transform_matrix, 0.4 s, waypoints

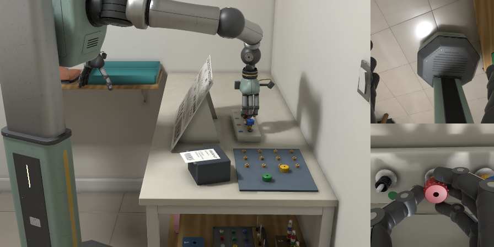R 484 -540 77, 0 0 -100, -87 -49 0, 23, tips 0 -17 143, 23 11 143, 0 24 147, -23 9 143. L 454 171 112, 0 0 -100, 0 -100 0, 126, tips 0 76 145, 23 -74 147, 0 -74 147, -23 -74 147. Base. Camera -1171 -1075 721, 83 41 -37, 44 -90 -1
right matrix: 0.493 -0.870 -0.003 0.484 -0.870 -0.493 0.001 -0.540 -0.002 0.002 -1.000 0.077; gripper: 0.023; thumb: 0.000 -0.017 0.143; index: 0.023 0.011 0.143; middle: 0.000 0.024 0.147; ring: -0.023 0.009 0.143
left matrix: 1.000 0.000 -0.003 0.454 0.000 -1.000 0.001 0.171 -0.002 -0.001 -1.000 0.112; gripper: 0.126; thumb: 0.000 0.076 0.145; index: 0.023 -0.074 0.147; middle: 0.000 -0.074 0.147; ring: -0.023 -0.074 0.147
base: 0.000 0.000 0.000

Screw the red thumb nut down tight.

right matrix: -0.341 -0.940 -0.004 0.485 -0.940 0.341 0.003 -0.543 -0.001 0.005 -1.000 0.078; gripper: 0.008; thumb: 0.000 0.000 0.137; index: 0.023 0.009 0.143; middle: 0.000 0.004 0.141; ring: -0.023 0.007 0.142
left matrix: 1.000 0.000 -0.002 0.454 0.000 -1.000 0.000 0.171 -0.002 0.000 -1.000 0.112
